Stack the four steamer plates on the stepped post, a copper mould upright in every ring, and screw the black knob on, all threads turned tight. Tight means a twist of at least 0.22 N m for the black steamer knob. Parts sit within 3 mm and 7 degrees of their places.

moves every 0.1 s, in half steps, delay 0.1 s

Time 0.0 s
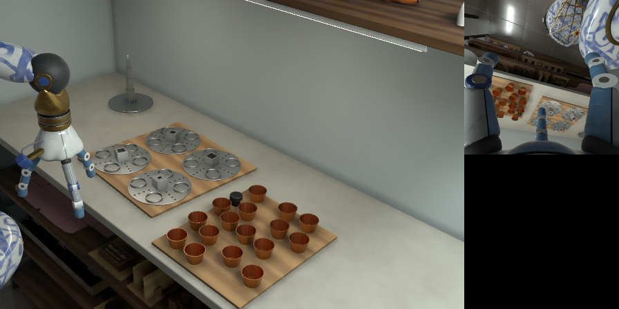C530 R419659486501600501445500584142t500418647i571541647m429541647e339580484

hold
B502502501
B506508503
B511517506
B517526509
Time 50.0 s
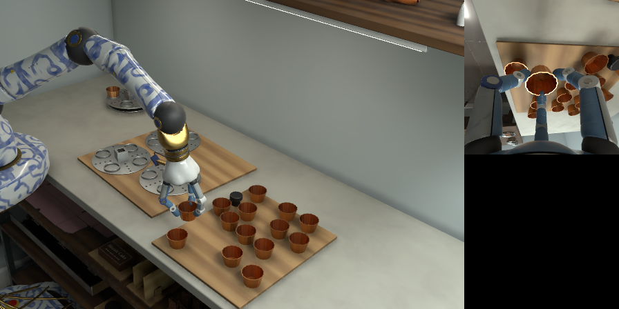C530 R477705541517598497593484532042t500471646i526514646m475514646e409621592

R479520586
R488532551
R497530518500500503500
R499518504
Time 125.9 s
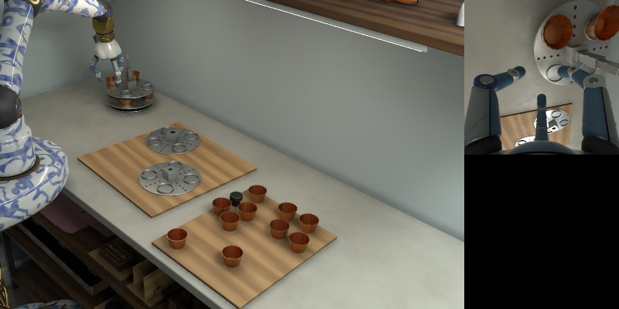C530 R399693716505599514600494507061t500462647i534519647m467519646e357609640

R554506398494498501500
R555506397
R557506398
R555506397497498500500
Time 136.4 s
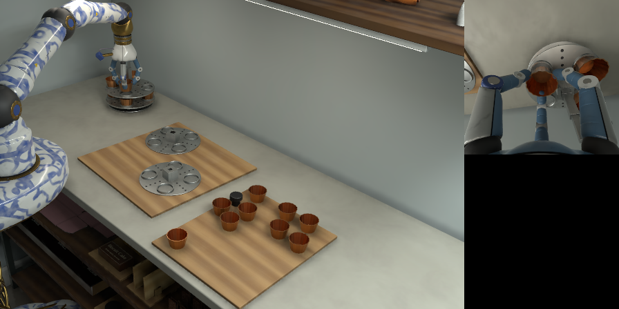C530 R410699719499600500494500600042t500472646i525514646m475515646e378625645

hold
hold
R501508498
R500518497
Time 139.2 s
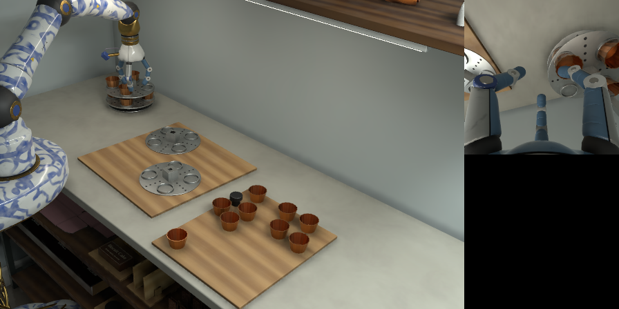C530 R420695706501600503510497599061t500462646i534519647m466519647e378612639

R573508409503534500500
R573508409501534498500
R573508409501534498500
R573508409501534498500
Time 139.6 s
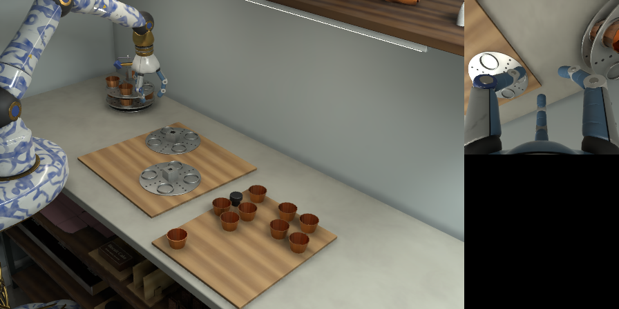C530 R436697688503600505534494594061t500462646i534519647m466519647e382603631

R572508411503532500500e523486475
R572508411503532500500
R570508413503534500500
R573508409501534498500
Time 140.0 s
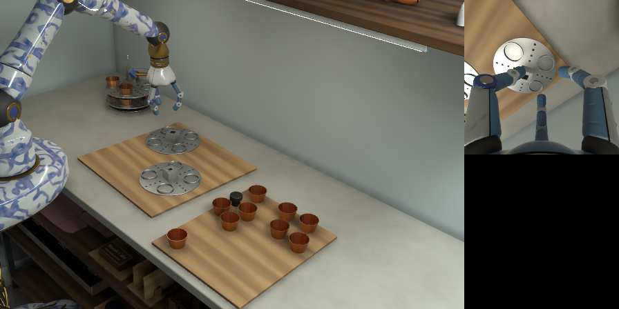C530 R451699669504600507556492583061t500462646i534519647m466519647e387600625

R574508411501534498500
R572508411503532500500
R572508411503534500500
R573508409502534497500
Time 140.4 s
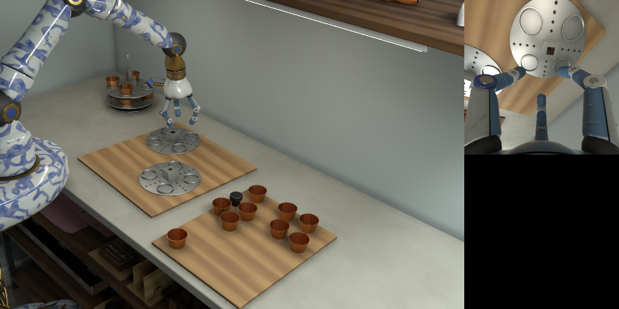C530 R466700650506600507574491567061t500462646i534519647m466519647e395599619

R573508412502534497500
R572508411503532500500e542516479
R572510411503532500500
R572510411504534498500
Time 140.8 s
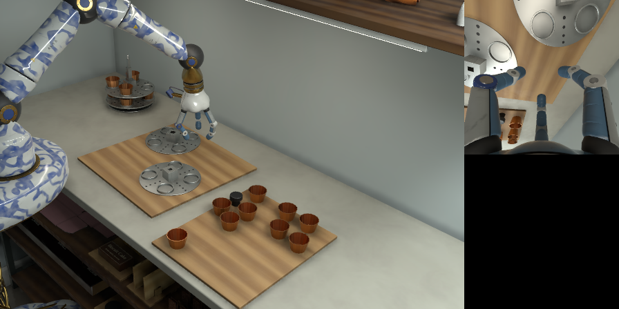C530 R481702632508599507588489547061t500462646i534519647m466519647e404601614

R572510411502534497500
R572508411502534497500
R573508409503532500500
R573508412504532498500
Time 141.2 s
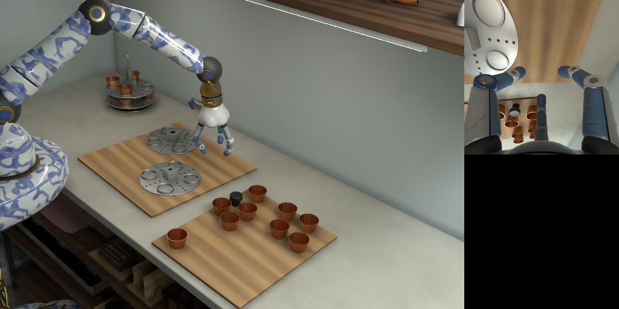C530 R496704613511599507596488524061t500462646i534519647m466519647e414607608

R573510412504534498500
R572510411502534497500
R570510413502532497500e549554456
R570508413502532497500e548560451
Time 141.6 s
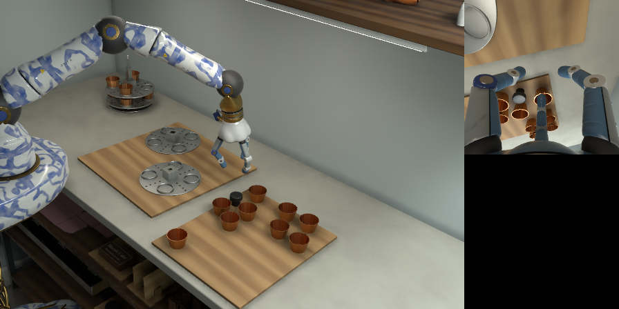C530 R511706595513599506599487500061t500462646i534519647m466519647e425616599

R566510419504530498500e544564446
R548514441502522497500e533548455
R529518467501514498500e518536471
R512510487
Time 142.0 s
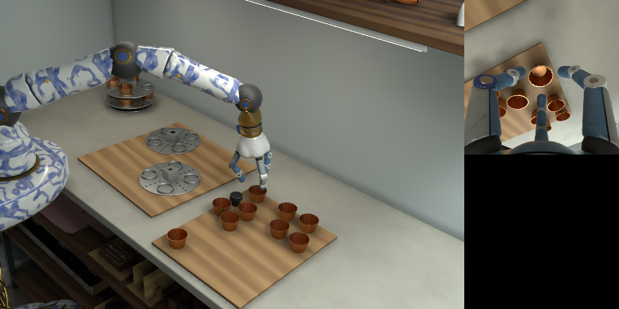C530 R523709580515599505597487481061t500462646i534520647m466519647e435628588

R504504495
hold
hold
hold
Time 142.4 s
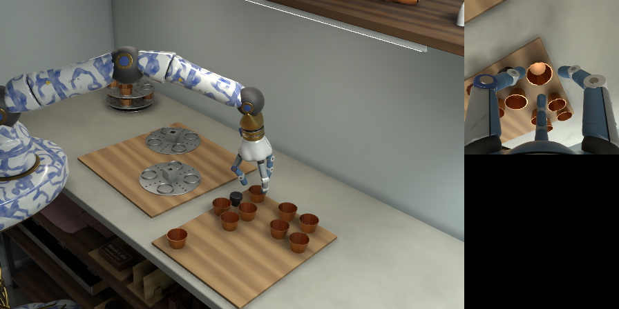C530 R524710579515599505597486480061t500462646i534520647m466519647e436631586

hold
R500516500
R500534500
R500540500
R498534499
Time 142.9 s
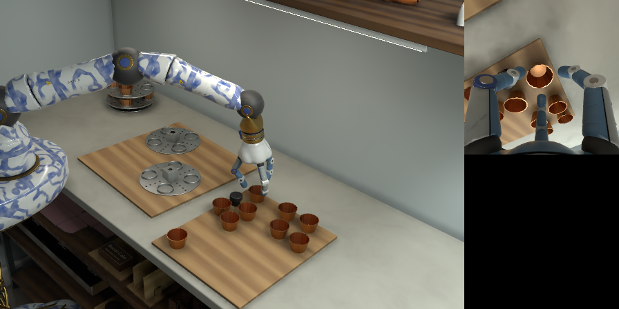C530 R524712579515599505597486480061t500462646i534520647m466519647e436632586

R498520499
hold
hold
hold
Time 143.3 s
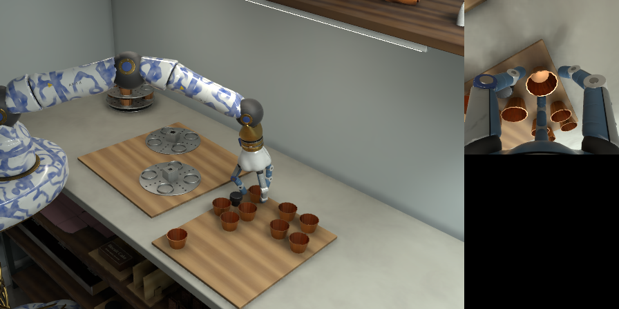C530 R524718579515599505597486480061t500462646i534520647m466519647e437634586

Rt500505501i495497500m506497500
Rt500511501i490494500m510494500
Rt500512500i489494500m511494500
Rt500506499i495497499m505498499
Rt500504498i494497498m506497498
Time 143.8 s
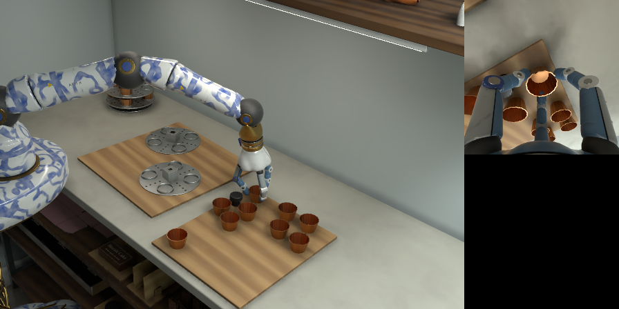C530 R524718579515599505597486480045t500471647i527516648m474515648e437634586

Rt500508496i489493495m511493495
Rt500511496i486491494m514491494
hold
R499488502
R498468503m513493495
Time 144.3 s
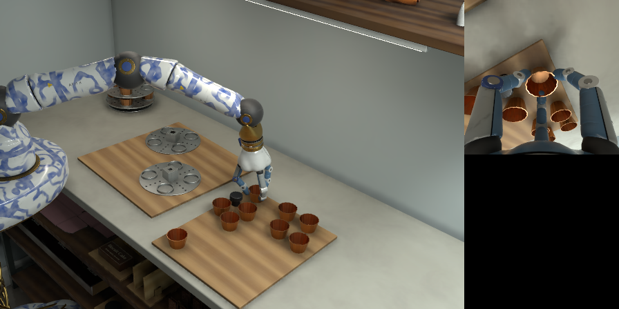C530 R524718579515599505597486480042t500471646i526515646m475514646e437634586

R485458524501492498500
R468466558500480500500
R451476588500472500500
R444482598499470502500
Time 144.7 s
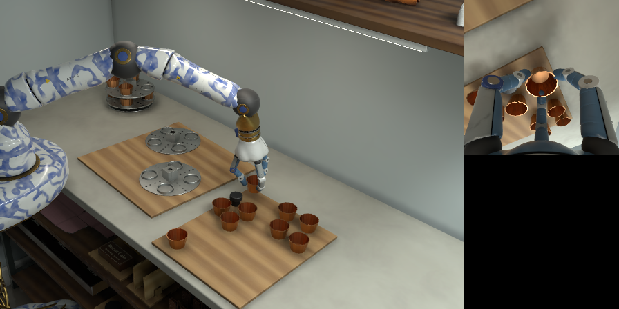C530 R521711584516599507598486486042t500471646i526515646m475514646e434627590

R441482598500468500500e457452556
R444482598499468502500e458462551
R444482598499468502500e460466545
R444482598500468503500e460470538
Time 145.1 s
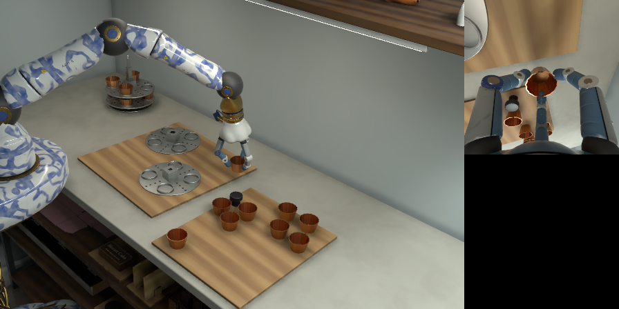C530 R509707605514599510599485508042t500471646i526515646m475514646e425617602

R444482598502468501500e461474536
R445482596500468500500
R444484598500468500500
R444484598500468503500
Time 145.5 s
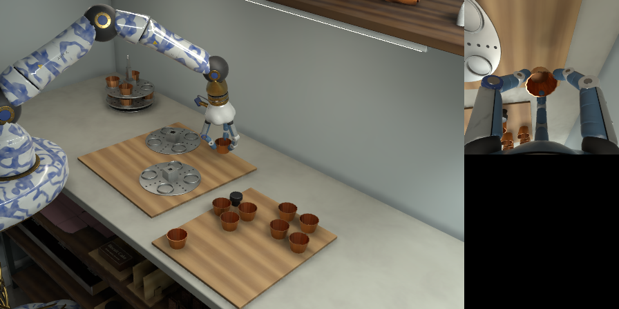C530 R499704623512599512595485528042t500471646i526515646m475514646e416610610

R446482599500468503500
R446482599500468500500
R443482599500468500500
R444482598500468500500
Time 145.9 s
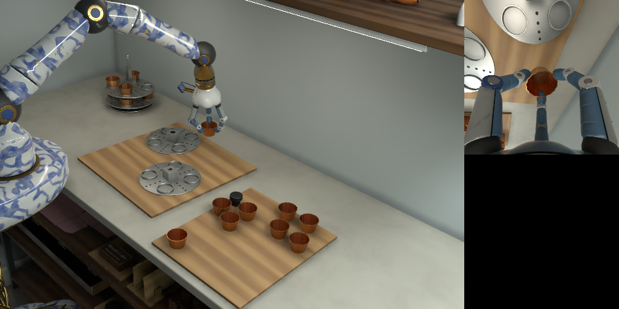C530 R486701646508599515584485552042t500471646i526515646m475514646e409608616

R444482598502468501500
R446482599502468501500
R443484599502468501500
R445484596500470500500e479520536
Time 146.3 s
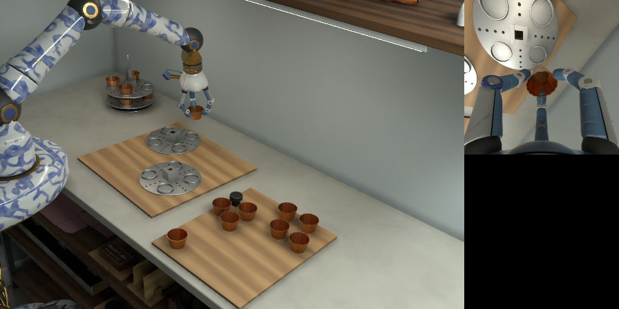C530 R474697667504599516570485570042t500471646i526515646m475514646e404608621

R445484596500470500500
R446484595500470500500
R454488580502474501500
R468490558502480501500
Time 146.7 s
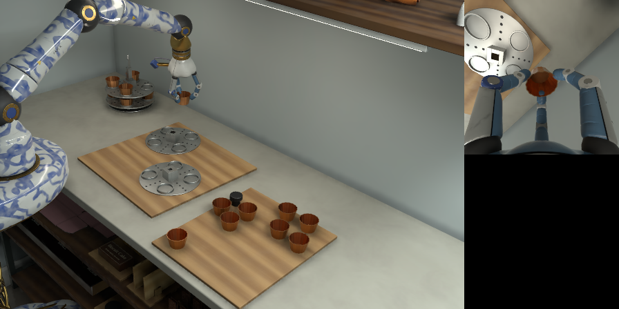C530 R463693687501599516553486583042t500471646i526515646m475514646e400613628

R481496533502488501500
R493498513
hold
hold
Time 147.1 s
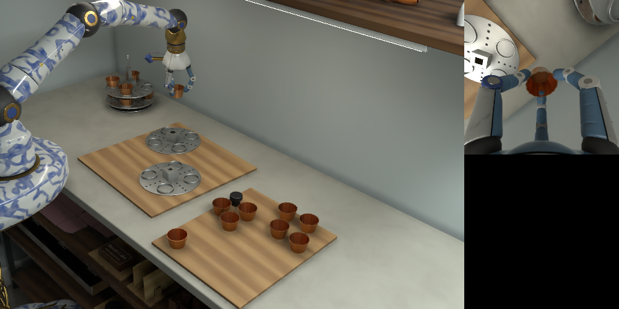C530 R458692695499599517545486588042t500471646i526515646m475514646e399617631

Ri488491495m512492495
B500503500
B500511500
B501523500
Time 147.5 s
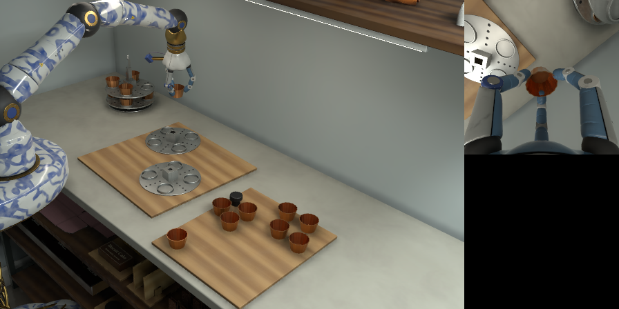C530 R458692695499599517545485588042t500471646i526514646m475514646e399616631

B501534500
R498500503498500499500 B502542500
B502545500
B502547500
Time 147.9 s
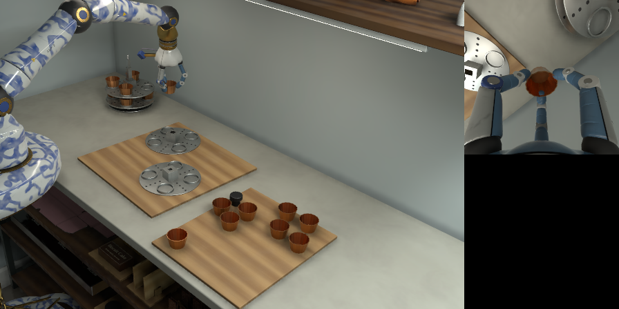C530 R449692705499599517545485588042t500471646i526514646m475514646e391616641

B501543500
B501538500
B501527501
B500515500
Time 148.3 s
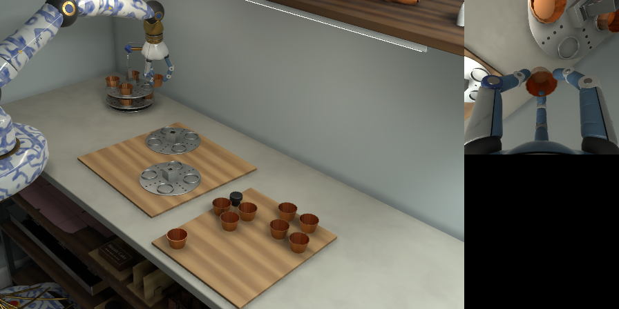C530 R437692718499599516545486588042t500471646i526514646m475514646e378617654

hold
hold
hold
hold
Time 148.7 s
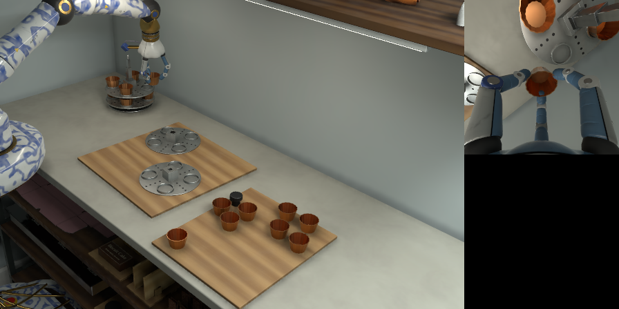C530 R435692720499599516545486588042t500471646i526514646m475514646e376617656

hold
R499498502
R491496516
R481496533
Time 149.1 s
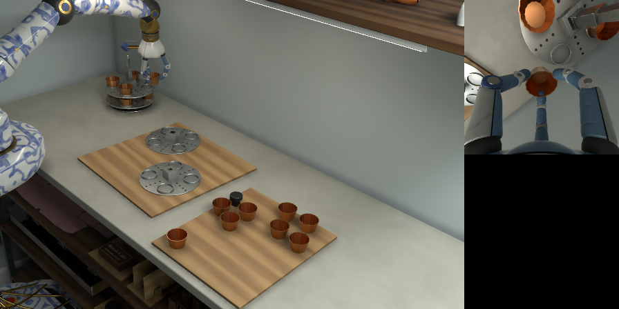C530 R434692721499599516545486588042t500471646i526514646m475514646e376617656

R469508554
R462524566
R471536553
R487536525
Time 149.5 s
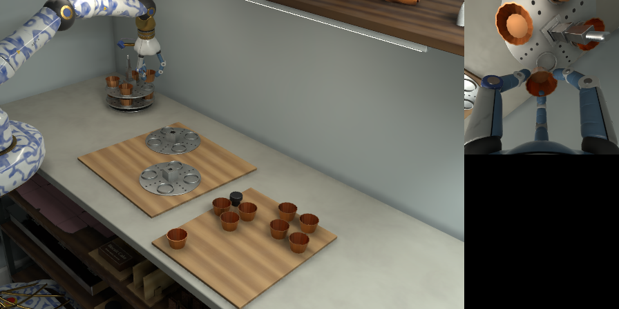C530 R429694731499599516545486588042t500471646i526514646m475514646e375624661

R496524505
hold
hold
hold
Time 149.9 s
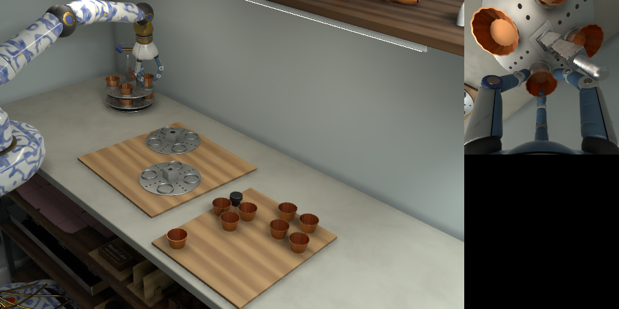C530 R427699734499599516545486588042t500471646i526514646m475514646e375628663

R500498500
hold
R500504500i487492495m511491495
R499514502497500500500
R499520502
R500520500
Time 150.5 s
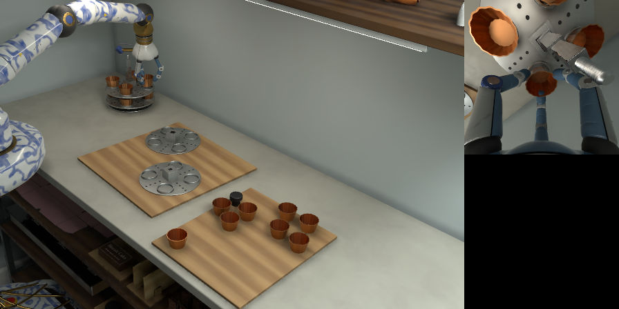C530 R427700734499599516545486588042t500471646i526514646m475513646e375629663

R500512500
R500506500
hold
hold
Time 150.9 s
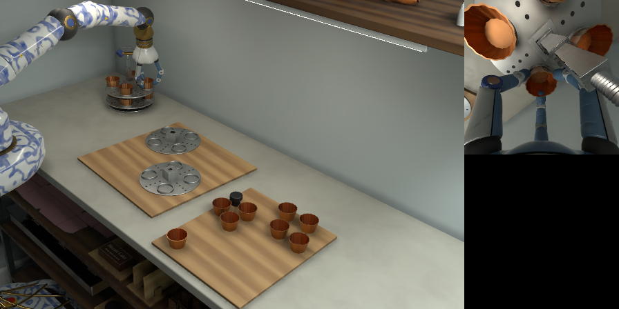C530 R427703734499599515545487588042t500471647i525515646m475513646e375631663

hold
hold
hold
R497500500i488491495m512493495
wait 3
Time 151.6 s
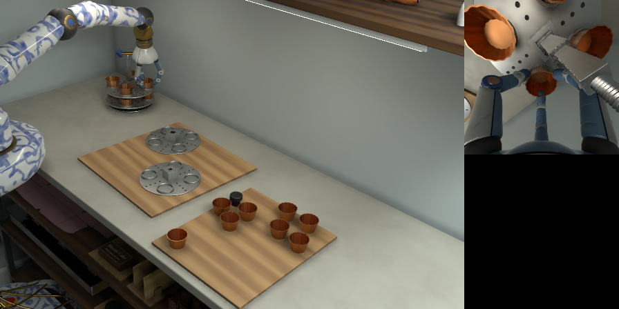C530 R427703734499599515545487588042t500471646i526514646m475514646e375630663

Rt500509497i491493496m509494497
Rt500503499i497498499m503498499
Rt500499500i501500500m499500500
Rt500499500i501501500m499501500
Rt500498500i501501500m499501500
Rt500498500i502501500m498501500
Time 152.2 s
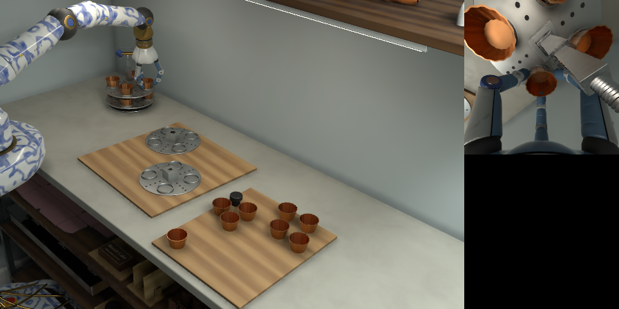C530 R427703734499599515545487588046t500469647i527515646m473515646e375630663

Rt500495500i504502500m495502500
Ri504502500m496503500
hold
Ri501501500m498502500
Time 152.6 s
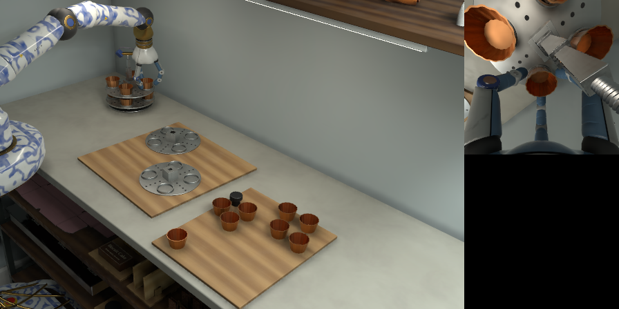C530 R427703734499599515545487588054t500465647i531517646m470517646e375630663

R500494500t500499500m499501500
R500476500
R503456492
R515456462504500498500
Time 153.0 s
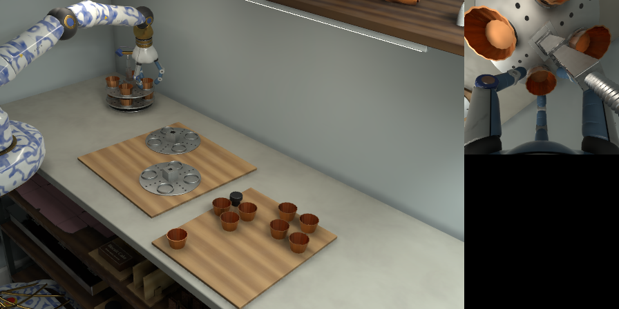C530 R427703734499599515545487588057t500463647i532518647m468518646e375630663

R527470428508498496500
R534490401510498493500
R537506391511498491500
R539514388511498491500e498428444
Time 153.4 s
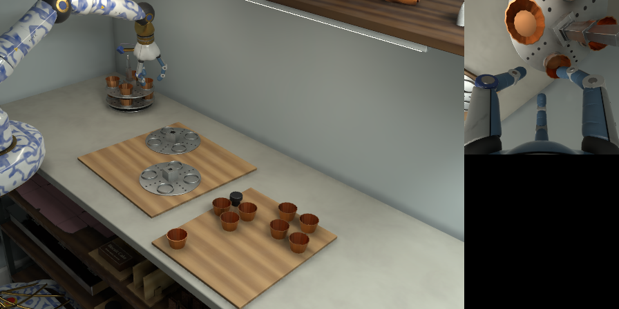C530 R430695725501598519544482588057t500463647i532518647m468518646e373613656

R538514389511498491500e507444443
R538514392511500491500
R540516390510500493500
R541516389510498493500
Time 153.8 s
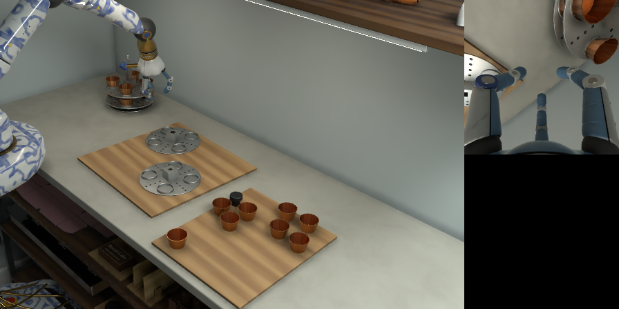C530 R440699700508595530541470586057t500463647i532518647m468518646e374600643

R538516392511498491500
R537514391511498491500
R539514392511498491500
R539516395510498493500
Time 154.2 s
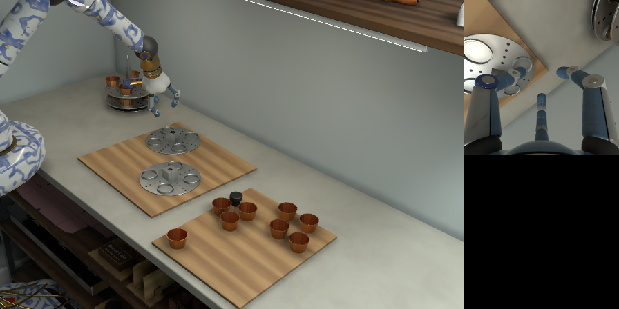C530 R447701680514592537538461584057t500463647i532518647m468518646e381594627

R536518403510500493500
R524524433508500496500e531508451
R511530464504500498500e525514476
R505522489e515510493
